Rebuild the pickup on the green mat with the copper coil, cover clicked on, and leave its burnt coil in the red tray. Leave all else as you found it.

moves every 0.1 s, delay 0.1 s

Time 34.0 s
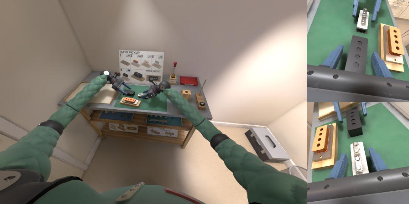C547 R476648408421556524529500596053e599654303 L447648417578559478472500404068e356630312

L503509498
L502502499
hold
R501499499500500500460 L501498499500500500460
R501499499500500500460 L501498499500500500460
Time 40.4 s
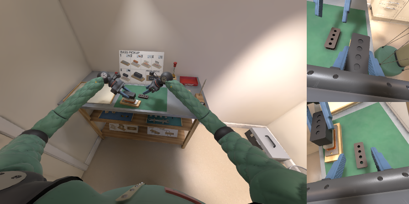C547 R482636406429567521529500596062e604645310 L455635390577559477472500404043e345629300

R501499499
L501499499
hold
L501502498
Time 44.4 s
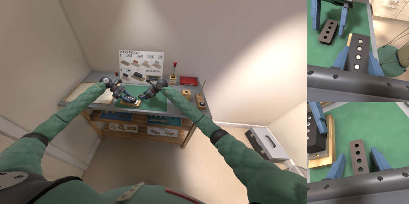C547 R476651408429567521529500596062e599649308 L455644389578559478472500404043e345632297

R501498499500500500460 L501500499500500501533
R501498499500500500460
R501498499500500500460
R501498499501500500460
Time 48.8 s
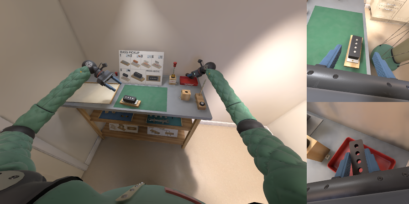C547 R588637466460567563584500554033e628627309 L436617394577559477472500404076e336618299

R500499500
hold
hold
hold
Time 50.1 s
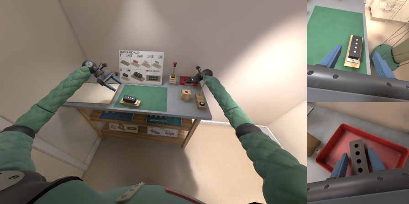C547 R588651464462568563586500552052e628633305 L436617394577559477472500404076e336618299

hold
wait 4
R501498498
hold
hold
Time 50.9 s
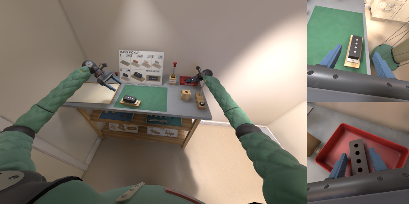C547 R588651464462568563586500552052e628633305 L436617394577559477472500404076e336618299

hold
R502487498
R503475496500500500528
R504461494
R505455491e504488506
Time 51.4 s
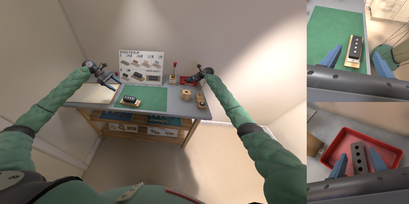C547 R588645463462568563586500552062e629631305 L436617394577559477472500404076e336618299

R509452486
R511456483
R511462484
R508472487
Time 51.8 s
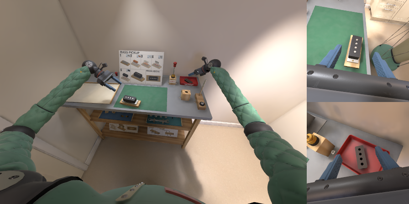C547 R592627458462568563586500552080e635626304 L436617394577559477472500404076e336618299

R504485492
R502494497
R501498499
hold
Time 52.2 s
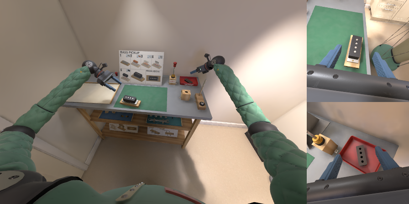C547 R593621456462568563586500552080e638624303 L436617395577559477472500404076e336618299

hold
hold
hold
hold
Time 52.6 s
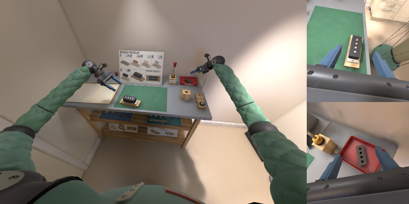C547 R593621455462568563586500552080e638624303 L436617395577559477472500404076e336618299

hold
hold
hold
hold
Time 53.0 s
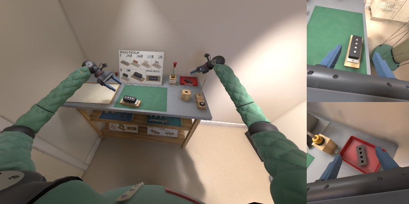C547 R593621456462568563586500552080e638624303 L436617395577559477472500404076e336618299

done
